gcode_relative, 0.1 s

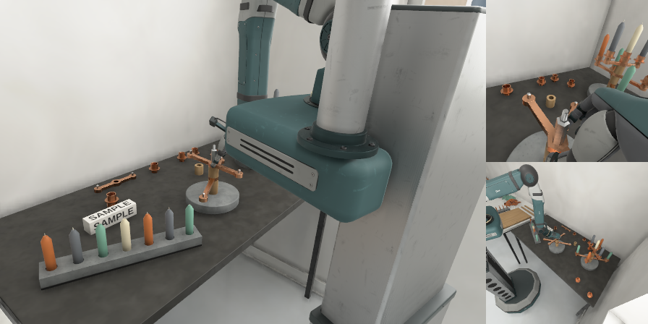R 548 -65 913, 33 34 -88, 72 -69 0, 27, tips 15 18 124, 15 76 126, 6 43 74. Base. Camera -275 479 1342, 72 -57 -40, -60 -80 7

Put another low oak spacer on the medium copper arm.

G91 G1 X-3.8 Y-3.9 Z20.7 A0.0 B0.1 C-0.6 S28.6
